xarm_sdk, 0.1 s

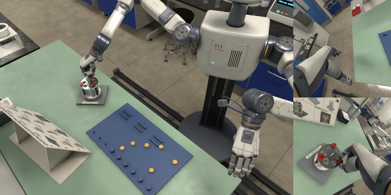R 297 -685 126, -1 0 -100, 49 -87 0, 2, tips 8 35 125, 22 60 126, 7 44 69, -10 41 63, -22 41 56. L 608 112 230, 0 0 -100, -100 0 0, 96, tips 15 12 123, 21 -106 124, 4 -106 125, -13 -107 122, -28 -104 102. Base. Camera 1084 14 1008, -61 -28 -74, -37 93 -6
right.set_servo_cartesian([296.8, -685.4, 125.5, 179.9, 0.4, 29.6])
right.set_gripper_position(19)
right.move_thumb(8.1, 34.9, 124.7)
right.move_index(21.9, 59.7, 125.7)
right.move_middle(6.6, 44.4, 69.1)
right.move_ring(-9.8, 40.9, 62.6)
right.move_little(-21.5, 40.7, 56.0)
left.set_servo_cartesian([608.4, 112.0, 229.8, 179.9, 0.0, -89.9])
left.set_gripper_position(850)
left.move_thumb(15.1, 12.0, 123.1)
left.move_index(21.1, -105.7, 124.2)
left.move_middle(4.0, -106.2, 125.3)
left.move_ring(-12.5, -106.9, 121.5)
left.move_little(-28.1, -104.4, 102.2)
base.move(0.0, 0.0, 0.0)

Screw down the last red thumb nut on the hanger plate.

right.set_servo_cartesian([296.5, -685.4, 125.2, 179.9, 0.4, 29.6])
right.set_gripper_position(0)
right.move_thumb(18.7, 46.4, 120.7)
right.move_index(17.9, 49.2, 121.7)
right.move_middle(6.6, 44.3, 68.2)
right.move_ring(-9.8, 40.9, 62.3)
right.move_little(-21.1, 40.7, 55.6)
left.set_servo_cartesian([608.3, 112.0, 229.9, 180.0, 0.0, -89.9])
